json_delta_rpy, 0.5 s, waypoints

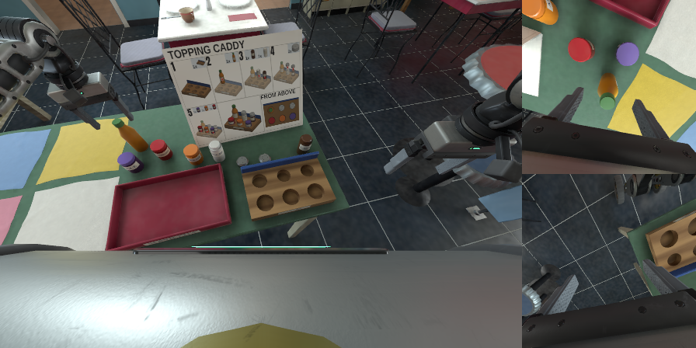R 300 -350 191, 0 0 -100, 0 100 0, 110. L 488 440 149, 0 0 -100, -38 93 0, 83. Base. Head 0 62. Camera 104 0 529, 47 0 -88, 0 -100 0

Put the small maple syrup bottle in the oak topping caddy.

{"left": {"position": {"x": 10.2, "y": 4.2, "z": -72.7}, "rotation": {"roll": 0.1, "pitch": 0.0, "yaw": 0.1}, "grip": 0.67}, "base": {"forward": -0.1, "left": 0.0, "turn_left": 0.0}}
